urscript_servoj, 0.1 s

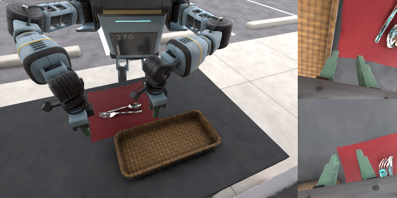R joints 134 24 -119 70 -70 72 116, 627 -195 65, 0 0 -100, -97 -25 0, 35. L joints 124 17 -100 81 94 -81 -13, 565 64 67, 1 -1 -100, -97 -24 0, 35. Torso joints 351. Base. Camera 960 -2 552, -69 8 -72, 9 100 2
servoj([2.3338, 0.4211, -2.0778, 1.2303, -1.2275, 1.2642, 2.0225]) # right
rq_move(174) # right
servoj([2.1714, 0.3043, -1.7435, 1.4180, 1.6483, -1.4195, -0.2247]) # left
rq_move(173) # left
set_torso([0.351])
set_base([0.000, 0.000, 0.0000])

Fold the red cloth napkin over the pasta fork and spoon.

servoj([2.3304, 0.4191, -2.0785, 1.2299, -1.2290, 1.2610, 2.0243]) # right
servoj([2.1684, 0.3028, -1.7452, 1.4169, 1.6450, -1.4174, -0.2235]) # left
